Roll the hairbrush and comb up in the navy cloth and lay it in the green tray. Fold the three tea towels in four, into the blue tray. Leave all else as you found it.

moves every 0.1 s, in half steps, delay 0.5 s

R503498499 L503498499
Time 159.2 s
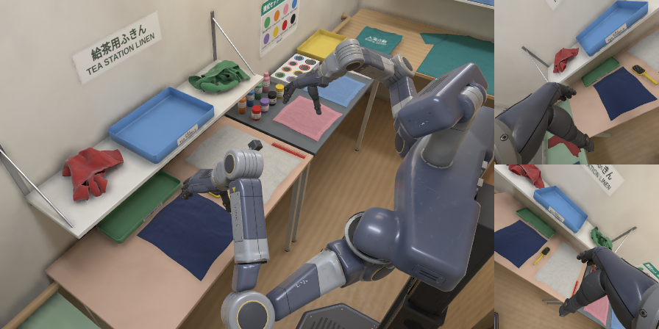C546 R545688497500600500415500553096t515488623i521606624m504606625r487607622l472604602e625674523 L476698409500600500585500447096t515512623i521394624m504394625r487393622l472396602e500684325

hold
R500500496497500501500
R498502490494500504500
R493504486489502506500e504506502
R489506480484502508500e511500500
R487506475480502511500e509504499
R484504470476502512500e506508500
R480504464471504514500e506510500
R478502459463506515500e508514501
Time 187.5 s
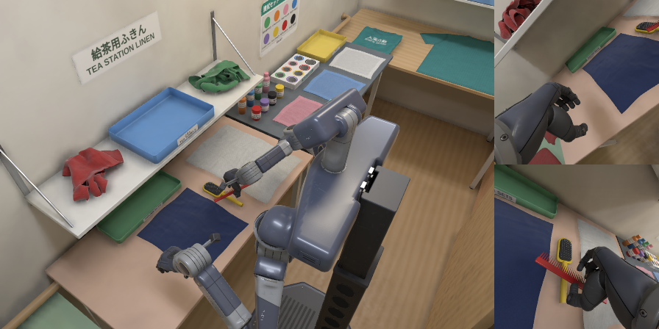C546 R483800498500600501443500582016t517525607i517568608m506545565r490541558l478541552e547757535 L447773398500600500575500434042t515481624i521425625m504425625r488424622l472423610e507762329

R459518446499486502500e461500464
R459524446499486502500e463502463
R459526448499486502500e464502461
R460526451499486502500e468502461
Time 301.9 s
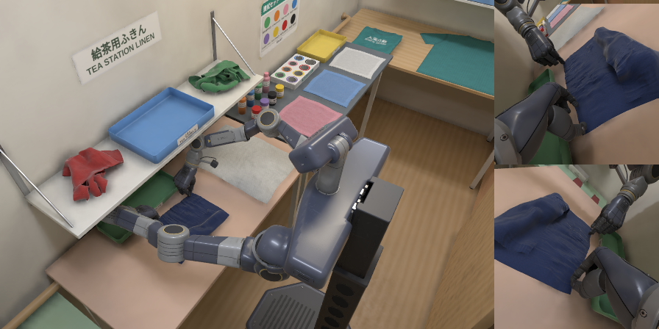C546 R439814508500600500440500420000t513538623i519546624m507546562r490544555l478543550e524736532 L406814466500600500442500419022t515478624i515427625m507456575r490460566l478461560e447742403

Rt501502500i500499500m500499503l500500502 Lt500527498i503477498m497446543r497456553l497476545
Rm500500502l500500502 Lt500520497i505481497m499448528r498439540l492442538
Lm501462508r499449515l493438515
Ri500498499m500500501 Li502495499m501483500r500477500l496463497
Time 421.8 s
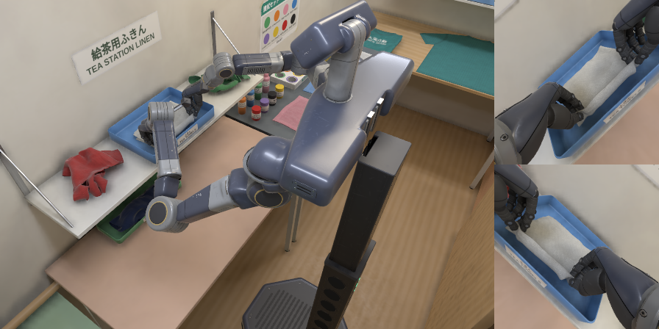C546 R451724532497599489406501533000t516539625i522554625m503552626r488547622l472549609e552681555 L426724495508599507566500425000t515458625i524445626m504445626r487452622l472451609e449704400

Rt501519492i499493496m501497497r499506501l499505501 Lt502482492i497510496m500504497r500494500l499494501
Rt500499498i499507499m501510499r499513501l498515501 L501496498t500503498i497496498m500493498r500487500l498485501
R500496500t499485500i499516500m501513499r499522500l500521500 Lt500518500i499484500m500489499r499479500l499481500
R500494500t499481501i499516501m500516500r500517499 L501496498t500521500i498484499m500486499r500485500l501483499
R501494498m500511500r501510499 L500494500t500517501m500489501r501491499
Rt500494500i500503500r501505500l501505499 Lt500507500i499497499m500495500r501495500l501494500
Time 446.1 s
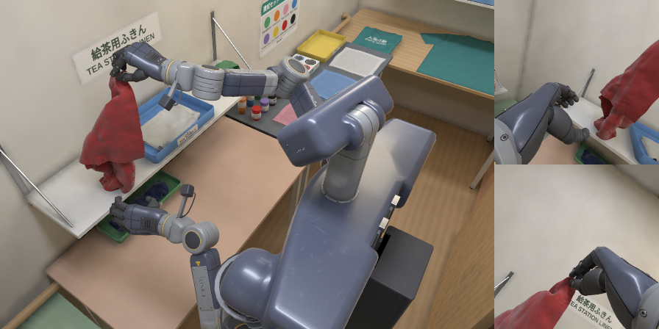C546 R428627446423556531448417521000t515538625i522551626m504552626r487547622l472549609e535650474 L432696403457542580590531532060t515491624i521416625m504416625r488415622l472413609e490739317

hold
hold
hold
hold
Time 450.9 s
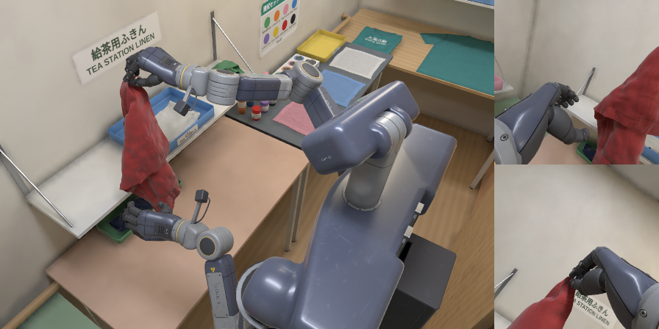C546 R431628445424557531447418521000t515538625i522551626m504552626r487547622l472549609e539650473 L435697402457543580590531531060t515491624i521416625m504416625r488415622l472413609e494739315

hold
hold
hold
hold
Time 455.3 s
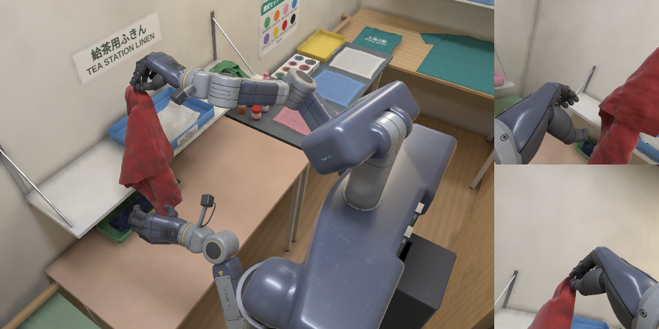C546 R434633446424562519456429555000t515538625i522551626m504552626r487547622l472549609e534656472 L438700402458541581590529532060t515491624i521416625m504416625r488415622l472413609e505742315

R508506501482508501500 L510504498503500499500
R508506501482508501500 L508506497
R508508501481506503500e498504499 L506506496
R508508501483506504500 L507506499
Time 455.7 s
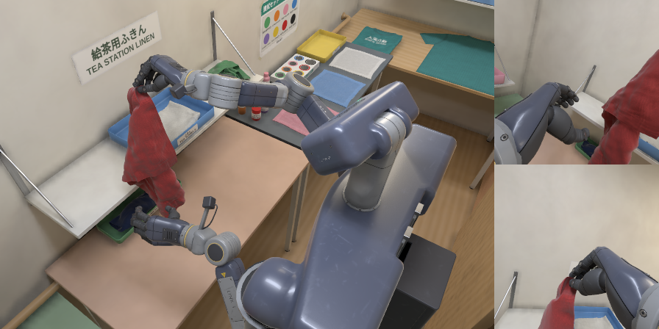C546 R435635447423562514462438568000t515537625i522551626m504552626r487547622l472549609e533658471 L439702402457540581590529533060t515491624i521416625m504416625r488415622l472413609e511742315

R508508501483508504500 L507506499
R508506501481508503500 L508506497502500501500
R508506501481506503500 L508506497503500499500
R508506501481506503500 L508506497
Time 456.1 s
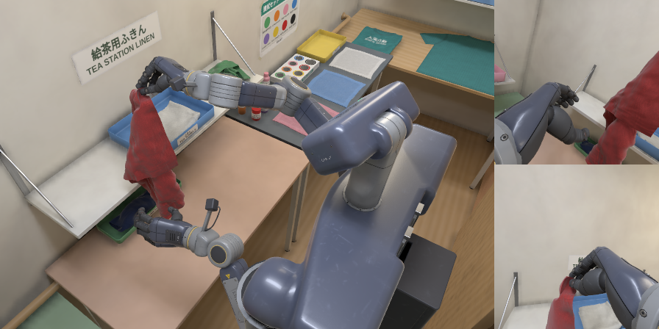C546 R436636447422562510466446577000t514537625i522551626m504552626r487547622l472549609e531660471 L440703402458539582590528533060t515491624i521416625m504416625r488415622l472413609e516742316

R509506499481506503500 L508504497
R506508500482506501500 L508506497502500501500
R508508501482506501500 L508506497
R508506501481508503500 L508506497
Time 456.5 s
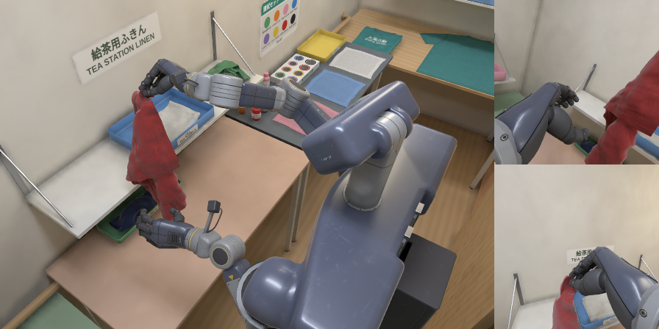C546 R438638448421561505472457586000t514538625i522551626m504552626r487547622l472549609e530662470 L442704401458539582590528533060t515491624i521416625m504416625r488415622l472413609e522741316

R509508499483508504500 L509504499503500499500
R508508501483506504500 L508506497
R508508501481506503500e500510500 L508506497
R506508500481506503500e497506497 L508506497
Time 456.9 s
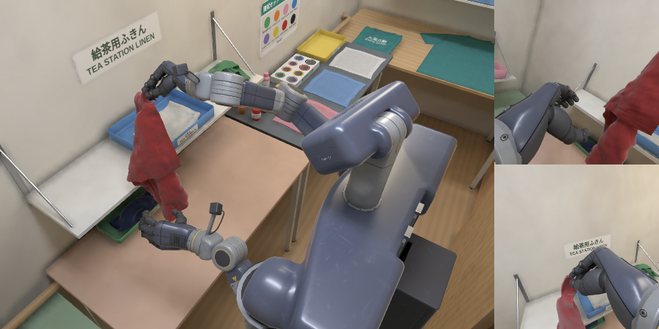C546 R439640448420560500478471593000t514538625i522551626m504552626r487547622l472549609e529665469 L443706401458538582590528533060t515491624i521416625m504416625r488415622l472413609e528740317

R508506501481508503500e495506496 L507504499502500501500
R509506499481506503500 L507504499
R509508499484506502500 L508506497
R508508501484506502500 L508506497503500499500
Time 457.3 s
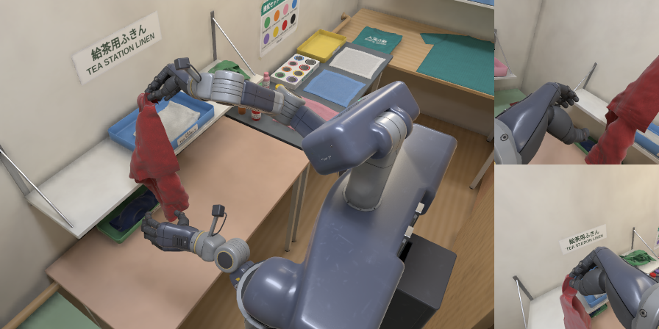C546 R440642449418557496483481597000t514538625i522551626m504552626r487547622l472549609e528667469 L444707401458538583590527534060t515491624i521416625m504416625r488415622l472413609e532739317

R508506501481506503500 L508506497
R508508501481508503500 L508506497
R508508501481508503500 L508506497
R507508499481506503500 L508504497
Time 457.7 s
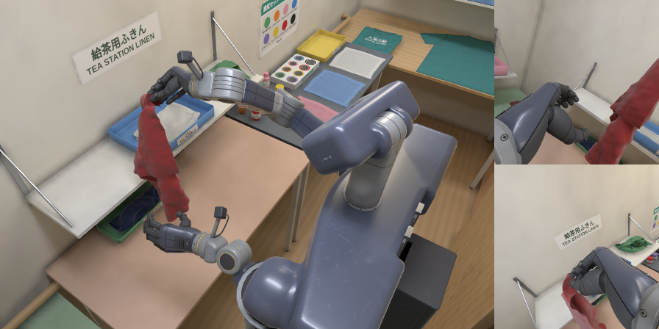C546 R441644449417555492488495599000t514538625i522551626m504552626r487547622l472549609e527669468 L446708401458537583590527534060t515491624i521416625m504416625r488415622l472413609e536738317

R507508499481506503500 L508504497503500499500
R508506501481506503500 L507506499e518492503
R508506501484506502500 L507506499e518492503
R508508501484508502500 L508504497e513494501
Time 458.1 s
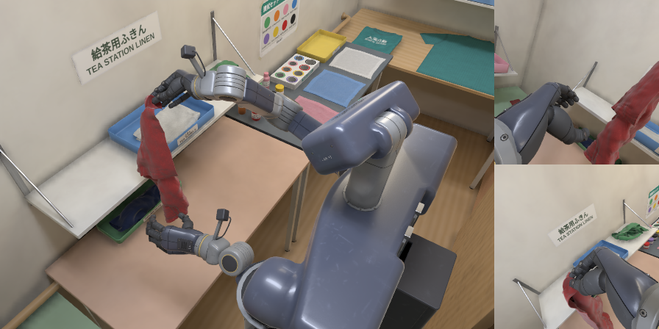C546 R443646450415552490493509599000t514538625i522551626m504552626r487547622l472549609e526672467 L447710401458536583590526534060t515491624i521416625m504416625r488415622l472413609e540736316

R509508499481508503500 L508504497502500501500e512496498
R509508499481506503500 L508506497
R507508499481506503500 L508506497
R506506500484506502500 L507504499503500499500
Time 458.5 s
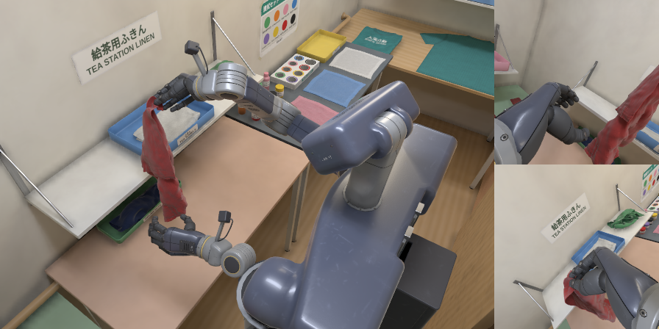C546 R444647451413548486497523597000t514537625i522551626m504552626r487547622l472549609e525675466 L448711401458536584590525534060t515491624i521416625m504416625r488415622l472413609e543734317

R506504500486506503500 L505504498
R505504498490504502500e502504501 L503504497
R503502497493502501500 L505502498
hold
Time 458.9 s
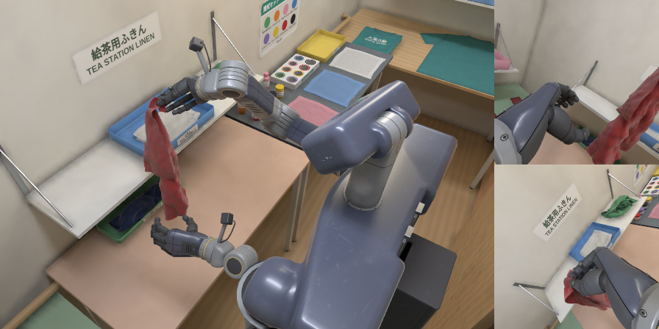C546 R445649451412544485502536593000t514538625i522551626m504552626r487547622l472549609e525678465 L449712401458535584590525535060t515491624i521416625m504416625r488415622l472413609e547733316

hold
hold
hold
L502500496
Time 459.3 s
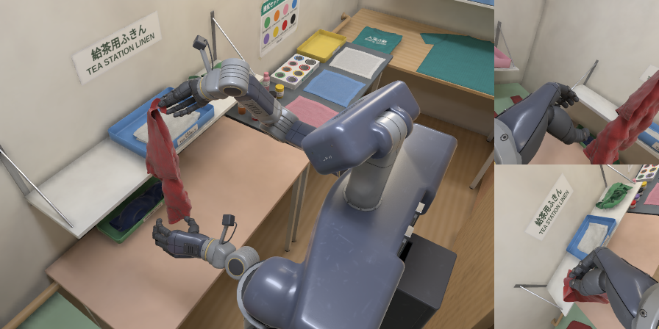C546 R446651451410541484504545589000t514538625i522551626m504552626r487547622l472549609e525680465 L450713401458534584590524535060t515491624i521416625m504416625r488415622l472413609e548732316

hold
hold
hold
hold
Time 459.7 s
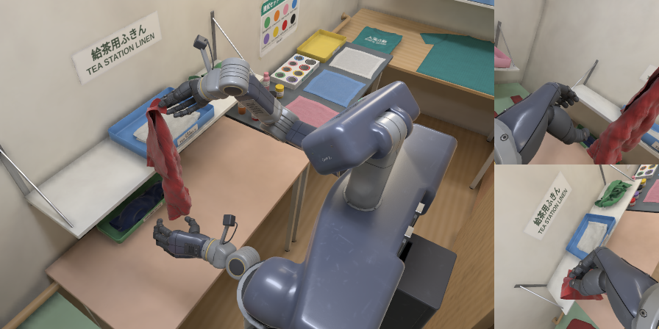C546 R446651451410541484505546589000t514538625i522551626m504552626r487547622l472549609e525680465 L450713401458534584590524535060t515491624i521416625m504416625r488415622l472413609e548732316

hold
hold
hold
hold
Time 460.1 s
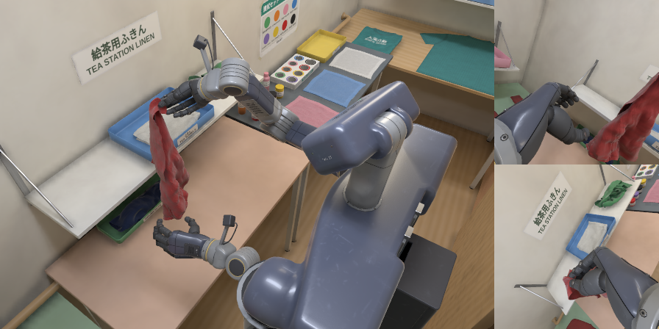C546 R446651451410541484505546589000t514538625i522551626m504552626r487547622l472549609e525680465 L450713401458534584590524535060t515491624i521416625m504416625r488415622l472413609e548732316

hold
hold
hold
hold
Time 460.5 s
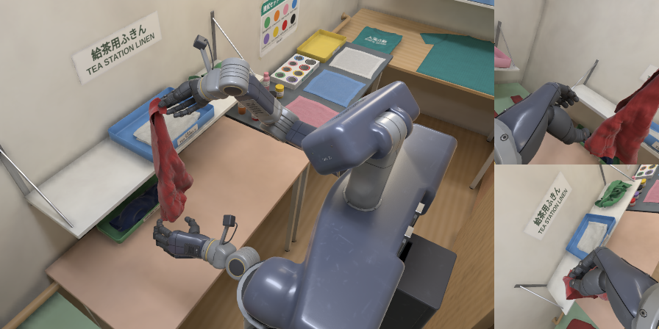C546 R446651451410541484505546589000t514538625i522551626m504552626r487547622l472549609e525680465 L450713401458534584590524535060t515491624i521416625m504416625r488415622l472413609e548732316

hold
hold
hold
hold
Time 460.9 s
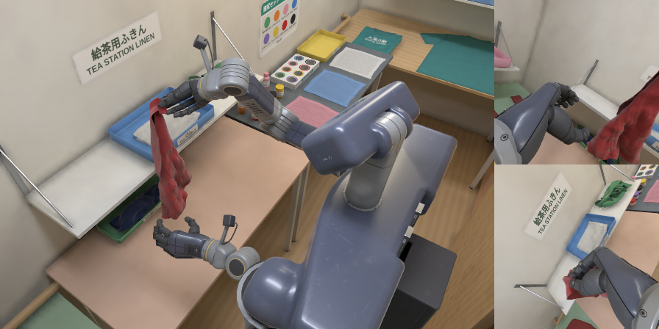C546 R446651451410541484505546589000t514538625i522551626m504552626r487547622l472549609e525680465 L450713401458534584590524535060t515491624i521416625m504416625r488415622l472413609e548732316

hold
hold
hold
hold
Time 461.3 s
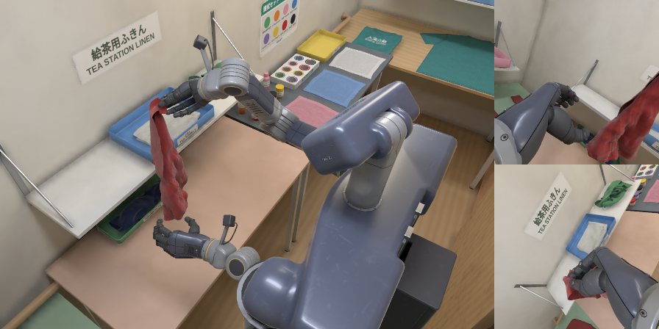C546 R446651451410541484505546589000t514538625i522551626m504552626r487547622l472549609e525680465 L450713401458534584590524535060t515491624i521416625m504416625r488415622l472413609e548732316

hold
hold
hold
hold
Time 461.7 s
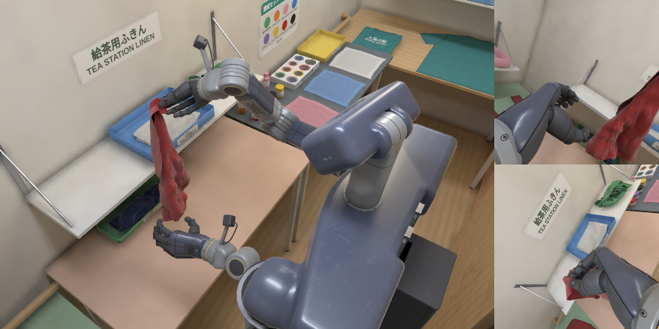C546 R446651451410541484505546589000t514538625i522551626m504552626r487547622l472549609e525680465 L450713401458534584590524535060t515491624i521416625m504416625r488415622l472413609e548732316

hold
hold
hold
hold
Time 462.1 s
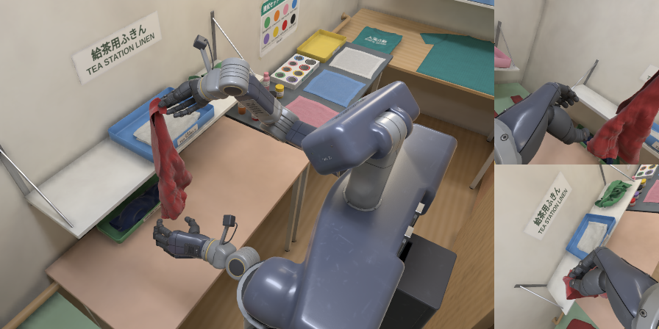C546 R446651451410541484505546589000t514538625i522551626m504552626r487547622l472549609e525680465 L450713401458534584590524535060t515491624i521416625m504416625r488415622l472413609e548732316

hold
hold
hold
hold
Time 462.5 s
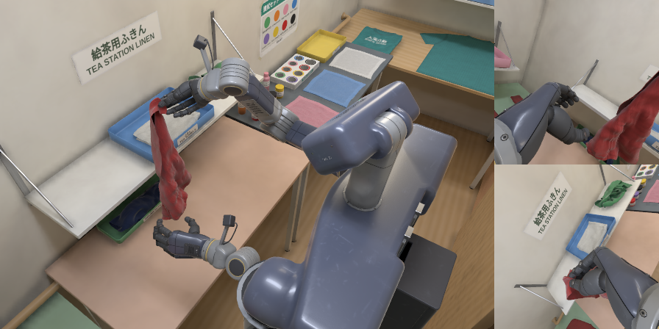C546 R446651451410541484505546589000t514538625i522551626m504552626r487547622l472549609e525680465 L450713401458534584590524535060t515491624i521416625m504416625r488415622l472413609e548732316

hold
hold
hold
hold
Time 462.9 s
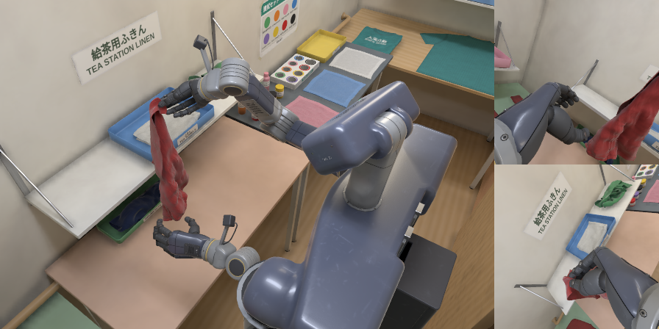C546 R446651451410541484505546589000t514538625i522551626m504552626r487547622l472549609e525680465 L450713401458534584590524535060t515491624i521416625m504416625r488415622l472413609e548732316

hold
hold
hold
hold
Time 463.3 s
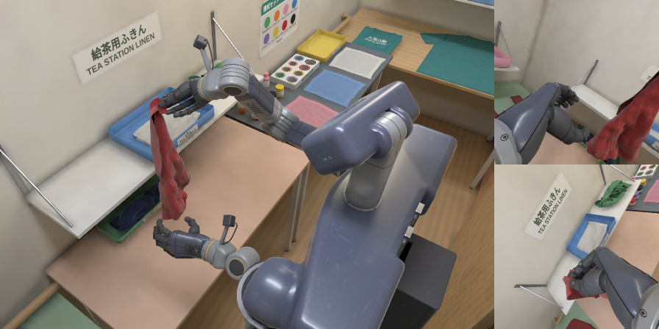C546 R446651451410541484505546589000t514538625i522551626m504552626r487547622l472549609e525680465 L450713401458534584590524535060t515491624i521416625m504416625r488415622l472413609e548732316

hold
hold
hold
hold
hold
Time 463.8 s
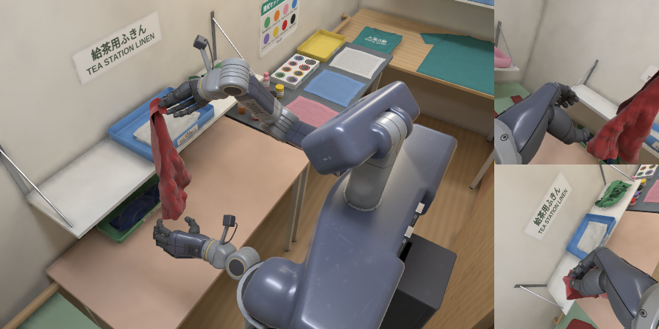C546 R446651451410541484505546589000t514538625i522551626m504552626r487547622l472549609e525680465 L450713401458534584590524535060t515491624i521416625m504416625r488415622l472413609e548732316

hold
hold
hold
hold
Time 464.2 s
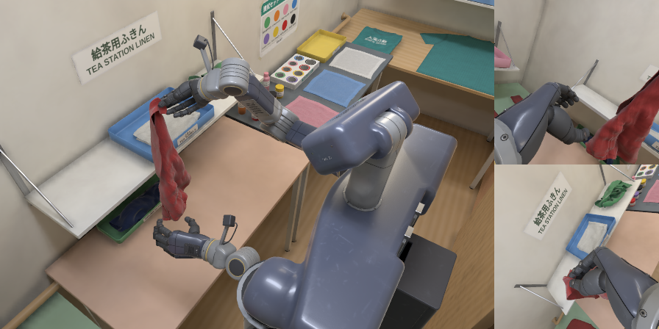C546 R446651451410541484505546589000t514538625i522551626m504552626r487547622l472549609e525680465 L450713401458534584590524535060t515491624i521416625m504416625r488415622l472413609e548732316

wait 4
L498496504503498499500t500498500i500502500m500502500r500502500l500503500
L494492515504496500500t500494500i500503500m500501500
L490488528507496499500t500498500i500502500m500502500
R503500499 L486486535509494495500
L485486537509492495500
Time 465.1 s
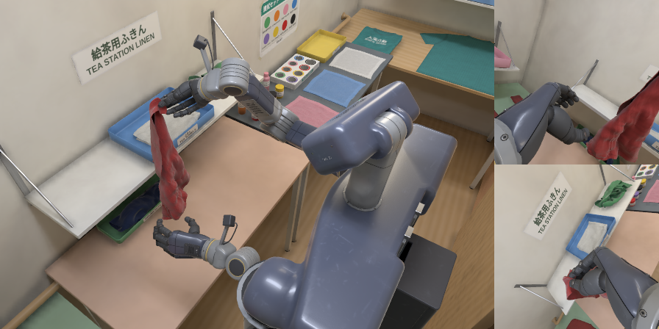C546 R446651451410541484505546589000t514538625i522551626m504552626r487547622l472549609e525680465 L450713401458534584590524535060t515491624i521416625m504416625r488415622l472413609e548732316

L486486535510492498500
L487484536510492498500
L488482539510492498500
L488482539510494498500
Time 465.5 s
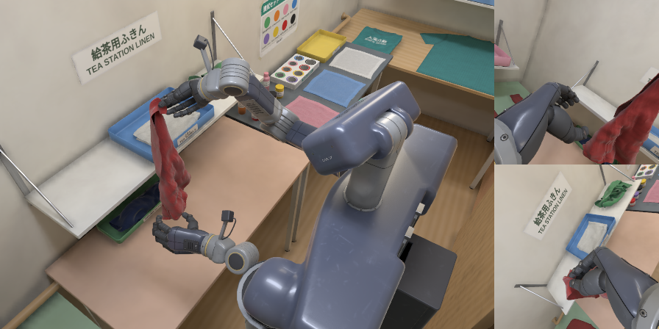C546 R446651451410541484505546589000t514538625i522551626m504552626r487547622l472549609e525680465 L449711406456531584590521538054t515487624i521418625m504417625r488417622l472416609e541736321

L487482538510494498500
L486484533510494498500
L489486528510494498500
L492490518507496499500
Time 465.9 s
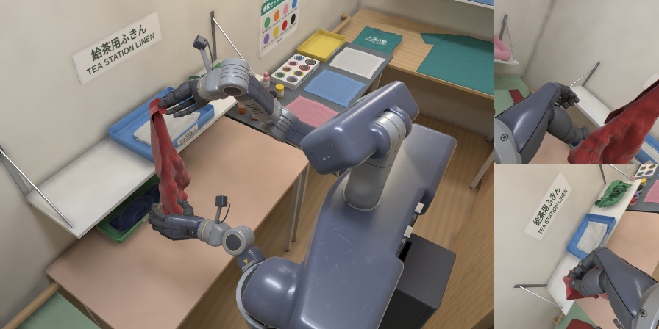C546 R446651451410541484505546589000t514538625i522551626m504552626r487547622l472549609e525680465 L444708415451527583587515547055t515488624i521418625m504418625r488417622l472416609e538736333

L495492511504496500500
hold
L501498498
hold
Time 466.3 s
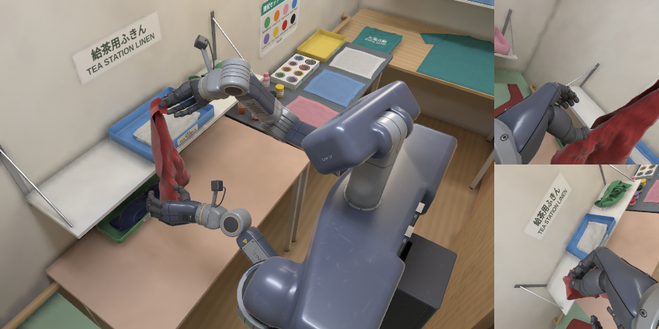C546 R446651452410541484505546589000t514538625i522551626m504552626r487547622l472549609e525680465 L441705423448523582586510551055t515488624i521418625m504418625r488417622l472416609e542730346

hold
hold
hold
L496500498
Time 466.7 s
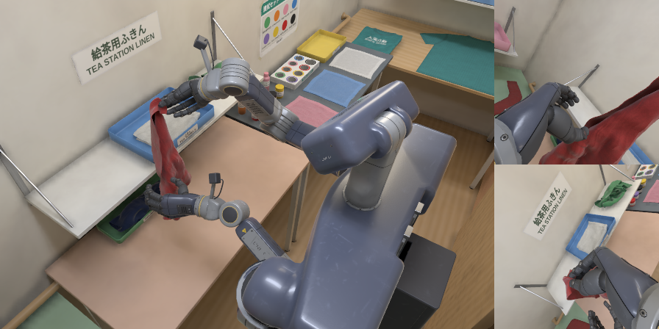C546 R446651452410541484505546589000t514538625i522551626m504552626r487547622l472549609e525680465 L440703426446521582584509553055t515488624i521418625m504418625r488417622l472416609e542729349

L494498500
L488498504
L484498507
L484498507
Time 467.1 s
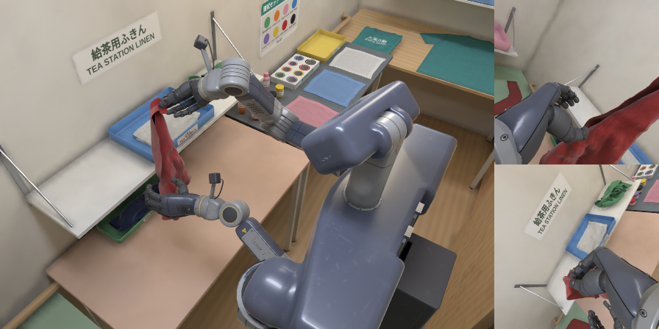C546 R446651452410541484505546589000t514538625i522551626m504552626r487547622l472549609e525680465 L440703426446521582584509553055t515488624i521418625m504418625r488417622l472416609e542729350

L484498507
L484500508
L484500508
L485500509
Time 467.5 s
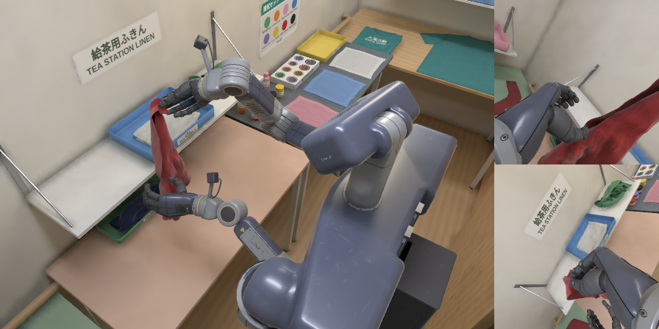C546 R446651452410541484505546589000t514538625i522551626m504552626r487547622l472549609e525680465 L438703427446521582584509553055t515488624i521418625m504418625r488417622l472416609e541728352

L487500510
L485502509
L485504509
L487506505
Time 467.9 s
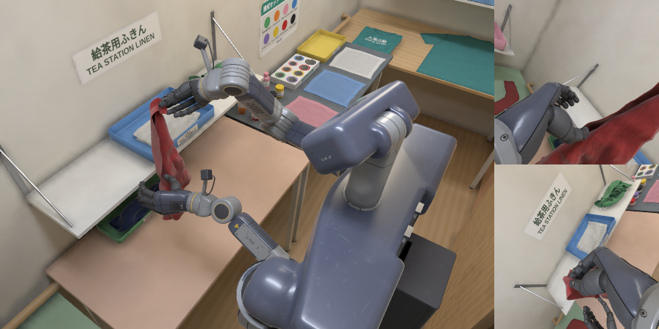C546 R446651452410541484505546589000t514538625i522551626m504552626r487547622l472549609e525680465 L433703430446521582584509553055t515488624i521418625m504418625r488417622l472416609e540726357

L491506505
L493504501
L496502500
hold
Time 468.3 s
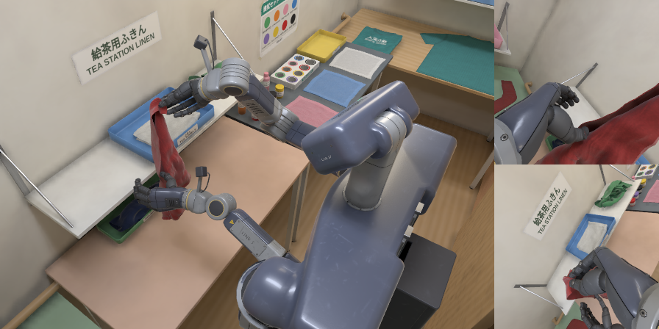C546 R446651452410541484505546589000t514538625i522551626m504552626r487547622l472549609e525680465 L430704432446521582584509553055t515488624i521418625m504418625r488417622l472416609e538725360

hold
L502500496
hold
hold
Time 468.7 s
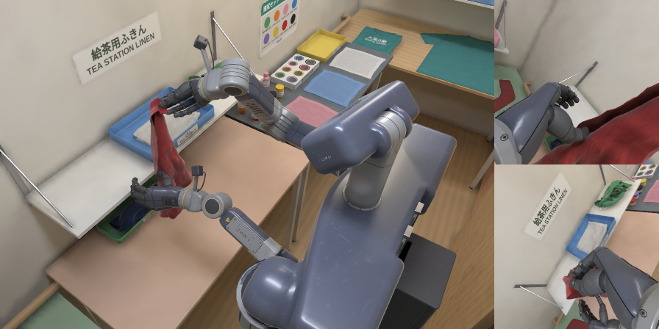C546 R446651452410541484505546589000t514538625i522551626m504552626r487547622l472549609e525680465 L428705434446521582584509553055t515488624i521418625m504418625r488417622l472416609e537724361

hold
L494500498
L489500500
L487498501e498484521
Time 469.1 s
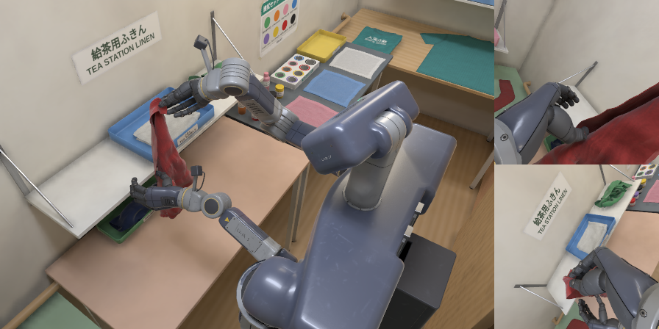C546 R446651452410541484505546589000t514538625i522551626m504552626r487547622l472549609e525680465 L428706434446521582584509553055t515488624i521418625m504418625r488417622l472416609e537724361

L488500502e502480522
L494500500e498488514
Le498496506
hold
hold
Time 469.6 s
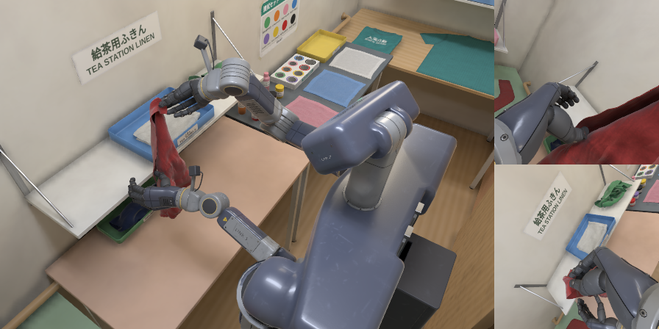C546 R446651452410541484505546589000t514538625i522551626m504552626r487547622l472549609e525680465 L425706435446521582584508553055t515488624i521418625m504418625r488417622l472416609e536723364

hold
hold
hold
hold
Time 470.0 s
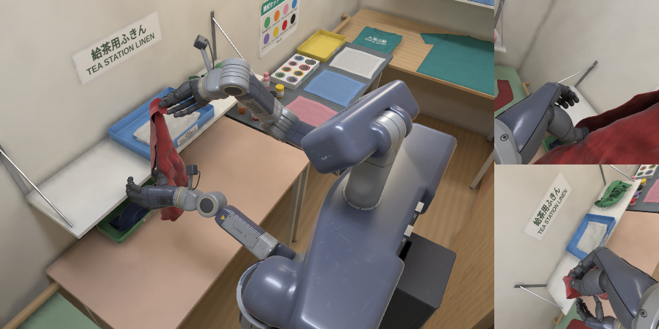C546 R446651452410541484505546589000t514538625i522551626m504552626r487547622l472549609e525680465 L425706435446521582584509553055t515488624i521418625m504418625r488417622l472416609e537721365

hold
hold
hold
hold
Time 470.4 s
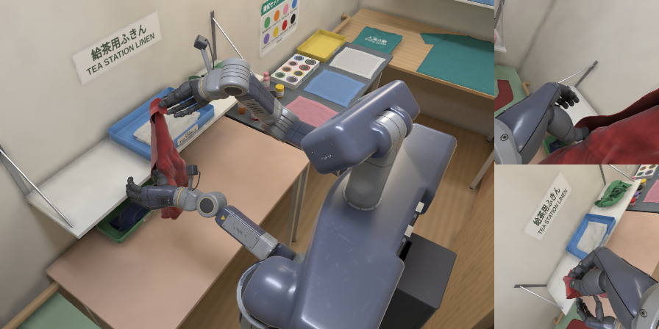C546 R446651452410541484505546589000t514538625i522551626m504552626r487547622l472549609e525680465 L425706435446521582584509553055t515488624i521418625m504418625r488417622l472416609e537721365

hold
hold
hold
hold
